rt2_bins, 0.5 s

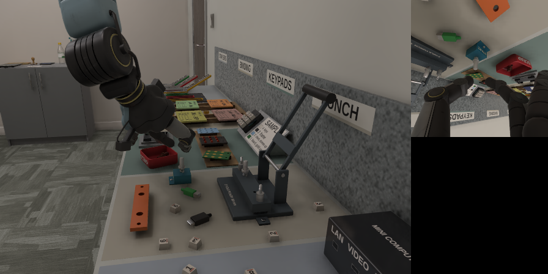R 639 29 97, 44 49 -75, -75 66 0, 24, tips 0 -25 175, 30 122 159, 0 23 178, -30 123 159. Camera 630 -661 351, 11 94 -33, 99 -12 -1

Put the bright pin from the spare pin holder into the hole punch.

0 131 120 121 132 126 128 213 128 128 128 128 128 128 128 128 128 128 128 128
